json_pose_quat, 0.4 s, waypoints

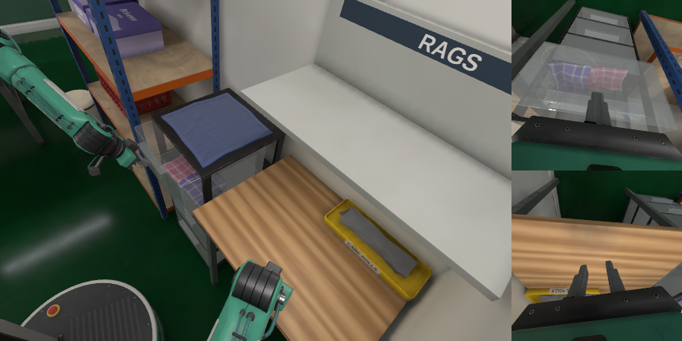R 642 -197 914, 37 21 -91, -51 86 0, 32. L 434 356 852, 52 14 -84, -26 97 0, 0. Base. Camera 464 -350 1575, 34 56 -76, 90 -42 9
{"right": {"position": [0.642, -0.197, 0.914], "rotation": [0.210, -0.261, 0.941, 0.056], "gripper": 0.032}, "left": {"position": [0.434, 0.356, 0.852], "rotation": [0.277, -0.127, 0.952, 0.036], "gripper": 0.000}, "base": [0.000, 0.000, 0.000]}

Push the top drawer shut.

{"right": {"rotation": [0.210, -0.261, 0.941, 0.057]}, "left": {"position": [0.479, 0.368, 0.852], "rotation": [0.279, -0.127, 0.951, 0.037]}}
